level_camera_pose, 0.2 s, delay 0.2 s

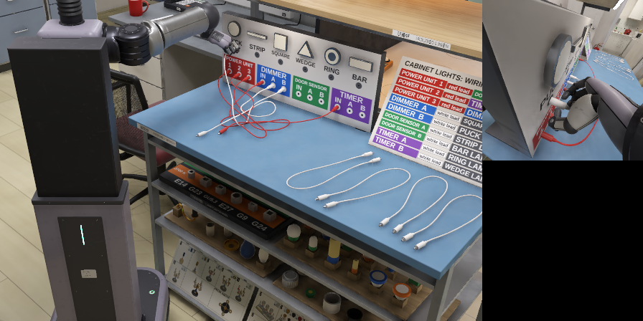R -24 793 2082, 39 81 44, 75 0 -66, 13, tips 14 22 90, 14 57 91, 5 37 62, -8 34 57. Base. Camera 1796, 1 52 85, 100 -1 0
R494698771539581544575500434013t500500500i500500500m500500500r500500500 B500500500

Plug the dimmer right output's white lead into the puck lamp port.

R494697759544583534557504418013i499500500
